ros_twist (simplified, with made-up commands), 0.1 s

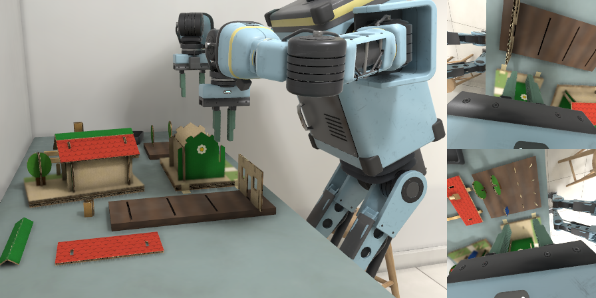R 390 -255 187, -1 -1 -100, -100 0 1, 47. L 402 141 133, 0 -1 -100, 100 0 0, 20. Base. Camera 695 1144 361, -27 -93 -24, -96 28 1

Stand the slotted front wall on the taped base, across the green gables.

right_twist: {linear: {x: 0.000, y: 0.000, z: 0.000}, angular: {x: 0.00, y: 0.00, z: 0.00}}
right_gripper: {position: 0.047}
left_twist: {linear: {x: -0.090, y: 0.186, z: -0.063}, angular: {x: 0.00, y: 0.00, z: 0.00}}
left_gripper: {position: 0.020}
cmd_vel: {linear: {x: 0.000, y: 0.000}, angular: {z: 0.00}}
